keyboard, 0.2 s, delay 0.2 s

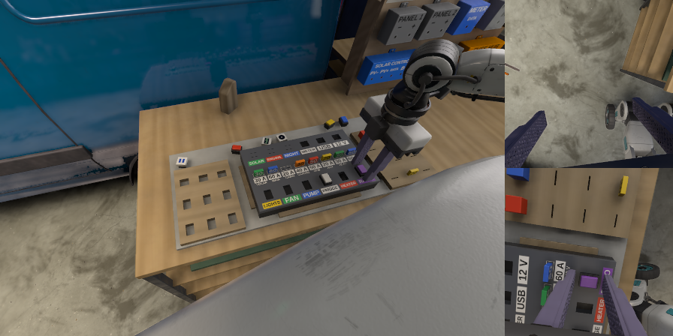R 271 443 328, 0 100 0, 27 0 -96, 41. L -484 228 -14, 0 100 0, 77 0 64, 128. Base. Head -28 53. Camera 504, 0 80 59, 100 0 0

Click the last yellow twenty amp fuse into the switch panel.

R> d37 r8 w3 x20
